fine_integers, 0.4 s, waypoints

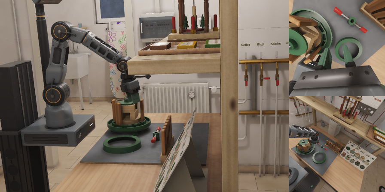R 443 58 220, 15 12 -98, 66 -75 1, 34. Base. Camera 875 -1728 657, -20 95 -22, 98 19 -6
44315,5838,21958,-28665,-10864,-2815,3389,0,0,0

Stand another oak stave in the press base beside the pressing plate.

56474,-2252,20211,-30311,-6207,-3438,3389,0,1,4
